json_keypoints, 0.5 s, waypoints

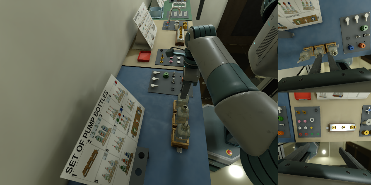R 440 -381 277, 0 0 -100, 0 -100 0, 128. L 420 334 197, 0 1 -100, 12 -99 -1, 24. Base. Camera 441 742 662, 28 -58 -77, -93 -36 -7
{"right": {"points": [440.1, -381.1, 396.7, 439.8, -307.1, 276.7, 439.9, -455.1, 276.7]}, "left": {"points": [420.1, 333.2, 317.5, 422.2, 312.4, 197.2, 416.8, 356.6, 197.8]}, "base": [0.0, 0.0, 0.000]}

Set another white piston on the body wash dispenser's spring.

{"right": {"points": [439.7, -382.0, 396.5, 439.6, -307.8, 276.6, 439.6, -455.8, 276.4]}, "left": {"points": [473.0, 153.6, 241.6, 475.4, 131.8, 121.6, 470.0, 176.0, 121.7]}, "base": [0.0, -0.1, 0.000]}
